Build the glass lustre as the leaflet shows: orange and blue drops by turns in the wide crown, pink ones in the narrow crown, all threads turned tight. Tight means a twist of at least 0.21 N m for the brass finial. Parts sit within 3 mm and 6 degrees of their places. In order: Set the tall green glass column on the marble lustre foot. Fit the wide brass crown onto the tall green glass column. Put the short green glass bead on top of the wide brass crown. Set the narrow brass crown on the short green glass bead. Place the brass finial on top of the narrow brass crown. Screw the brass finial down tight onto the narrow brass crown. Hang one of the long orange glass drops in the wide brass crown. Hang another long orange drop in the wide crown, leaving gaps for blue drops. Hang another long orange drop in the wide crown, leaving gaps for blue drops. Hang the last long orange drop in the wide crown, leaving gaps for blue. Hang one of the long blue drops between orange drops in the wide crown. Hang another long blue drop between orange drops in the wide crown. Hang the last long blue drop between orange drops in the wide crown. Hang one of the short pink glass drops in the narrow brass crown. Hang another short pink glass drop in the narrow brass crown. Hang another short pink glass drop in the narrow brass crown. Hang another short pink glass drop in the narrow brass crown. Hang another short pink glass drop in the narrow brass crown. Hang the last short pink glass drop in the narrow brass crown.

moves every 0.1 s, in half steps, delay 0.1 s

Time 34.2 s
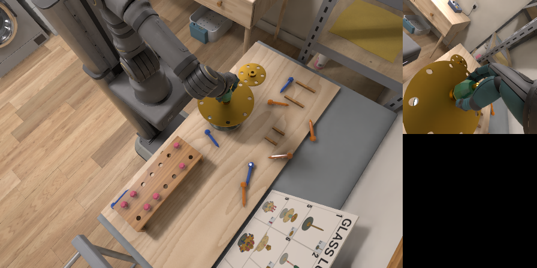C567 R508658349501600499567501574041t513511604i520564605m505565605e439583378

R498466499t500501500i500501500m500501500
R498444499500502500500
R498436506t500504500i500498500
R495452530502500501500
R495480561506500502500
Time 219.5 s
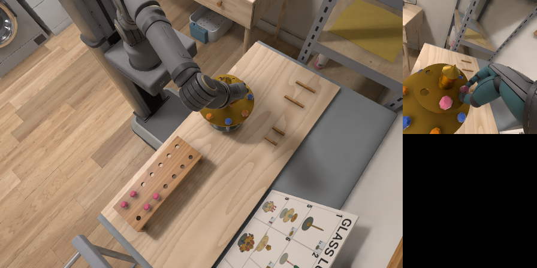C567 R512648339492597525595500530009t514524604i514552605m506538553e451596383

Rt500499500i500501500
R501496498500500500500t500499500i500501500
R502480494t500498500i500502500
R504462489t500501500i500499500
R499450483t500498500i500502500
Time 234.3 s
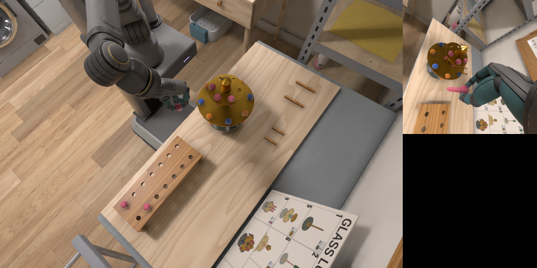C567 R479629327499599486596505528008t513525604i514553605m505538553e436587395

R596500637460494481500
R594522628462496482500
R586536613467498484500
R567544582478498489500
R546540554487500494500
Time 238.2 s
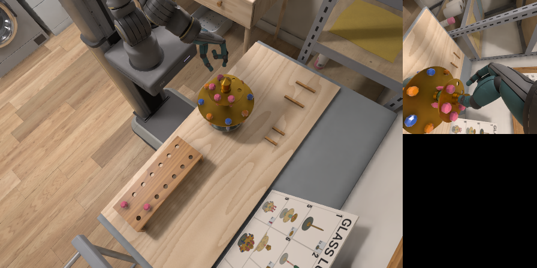C567 R501637360517587454595498531017t513519604i514560605m505537556e419585430

R409500382503542503500m500500504
R406510370507570504500m500499503
R408518364511590504500m500500502
R411526361514602502500
R416532361513608500500
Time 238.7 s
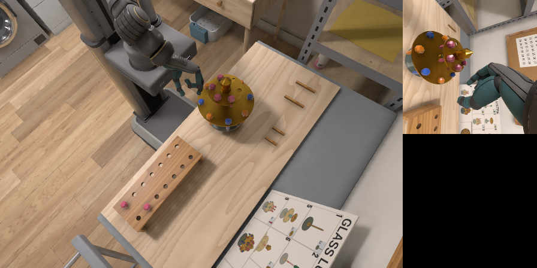C567 R481637335498590456600499494019t513517604i513562605m505536562e424584425

R420538362512610495500
R422540360511612493500
R426546360509612490500
R431550357505614489500
R438556357502610488500
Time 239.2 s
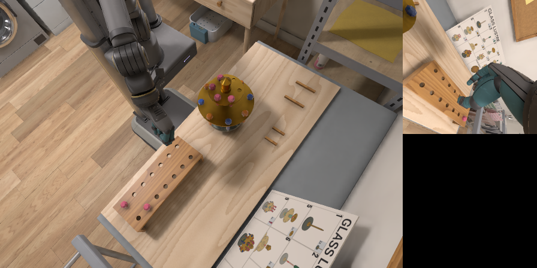C567 R461645305473594481562502421019t513517604i513562605m505537562e432584406

R444562357499600489500
R453568362498574493500
R461572369497548495500
R476564396497524497500
R487552427
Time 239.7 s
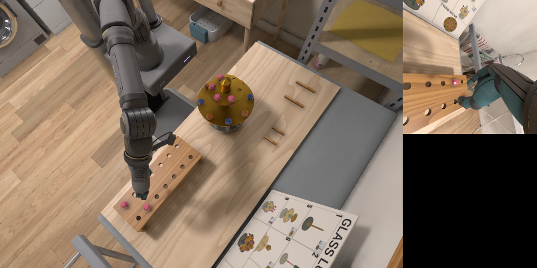C567 R449659275473596502499502400019t513517604i513562605m505537562e441599375

R497532461
hold
hold
hold
hold
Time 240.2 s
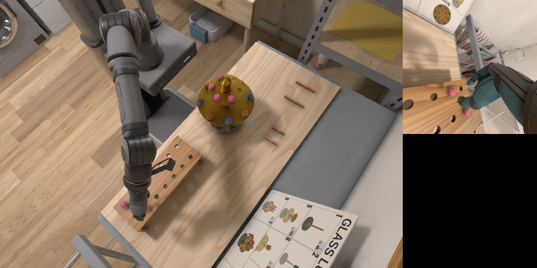C567 R447666265474597502494500400019t513517604i513562605m505537562e442608366

hold
R502498501
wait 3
R499516502
R499532502
R500542500500502500500
R500542500t500502500i500498500
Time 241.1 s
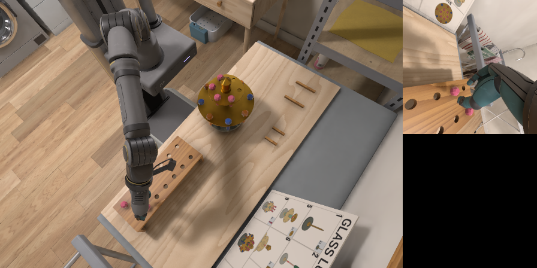C567 R447669265474597502494500400019t513517604i513562605m505537562e442608366

R500536500t500507500i500492500
R500526500t500501500i500497500
R502514501t500505499i500495499m500500499
Rt500502500i500497500m500499500
Ri500496501
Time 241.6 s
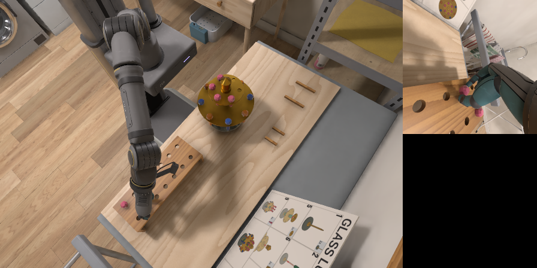C567 R447676265475597502494500400012t513522604i513556605m505537562e443610365

R500500500t500502501m500500501
Rt500503501i500499500
Rt500502500i500496499
Rt501506498i501492497m500500498
Rt501510497i502488496m500500497
hold
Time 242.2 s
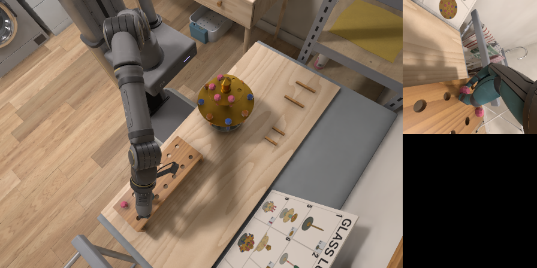C567 R447676265474597502494500400009t513523604i513553605m506537562e443610365

Rt500511497m500500497
R498500499t501511497
Rm500500497
hold
hold
R500480500m500500497
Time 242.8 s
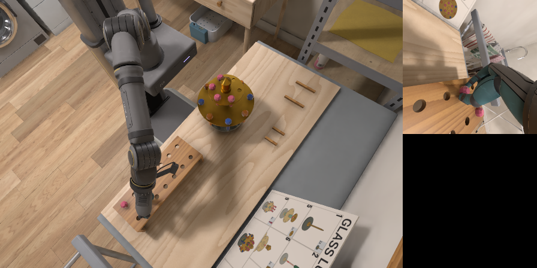C567 R447676265475597502494500400008t513524604i514552605m506537557e443610365

R500458500
R500430500
R503416505m500501498
R520420523
R543432545
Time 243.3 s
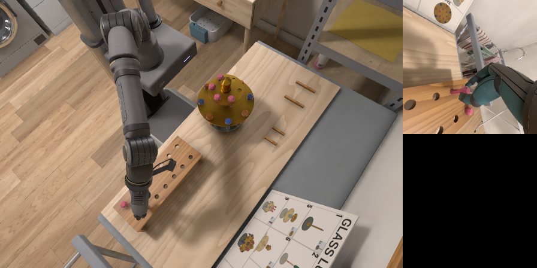C567 R447666266474597502494500400008t513524604i514552605m506537554e442607367

R573442575e513448559
R592440596
R603438607502502501500
R606434611
R606432609502500501500
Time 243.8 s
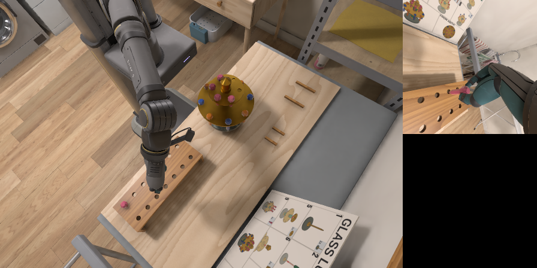C567 R462652282475597502494500400009t513524604i514552605m506538553e445596380

R606430609
R607430607502496501500
R608432609502494501500
R610438612500492500500
R608448616500492500500
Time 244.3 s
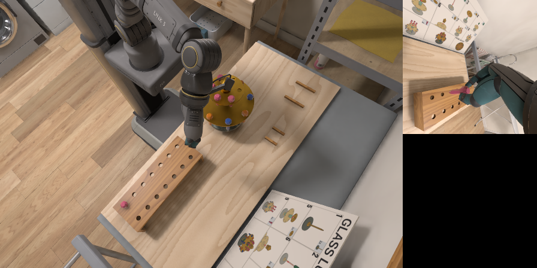C567 R487636306474597502495500400009t513524604i514552605m506538553e448590393

R606466623500490500500
R601484626502490501500
R591506625500492500500
R579522617500494500500
R557534591
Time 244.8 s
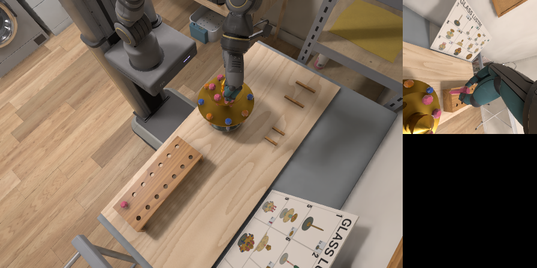C567 R510629334474597499502500400009t513524604i514552605m506538553e452589401

R537536562
R518526531
hold
hold
hold
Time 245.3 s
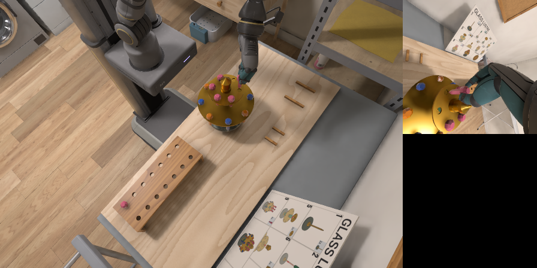C567 R518636348474597499504500400009t513524604i514552605m506538553e454589404

hold
hold
hold
R499498496
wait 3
R500510500502498501500
R500522500
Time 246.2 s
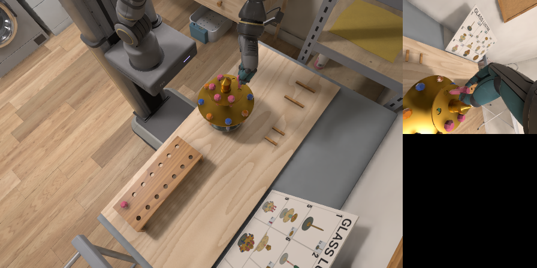C567 R518635347474597499504500400009t513524604i514552605m506538553e454589404

R500530500
R501532498
R501538498t502511497i501491498
R501544498
R498542499
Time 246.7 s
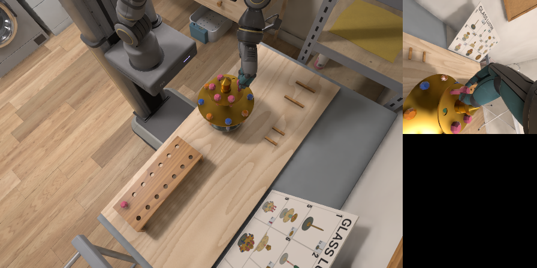C567 R519642347474596499505501400009t513524604i514552605m506538553e455590403

R498534499
R499522497i501489496
hold
hold
hold
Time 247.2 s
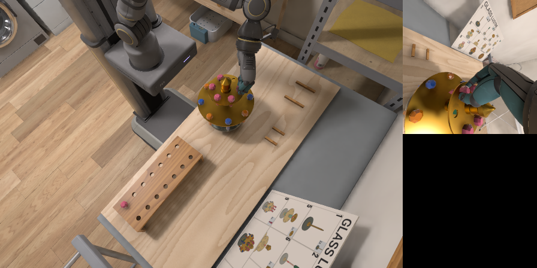C567 R519649347474597499505501400008t514524604i513553605m506538553e455590403

hold
Rt500507498i501493498
R500498500t500502500i500498500
Rt500499500i500501500
R500494500t500499500i500501500
R504480499t500498500i500502500
R509462497t500501500i500499500
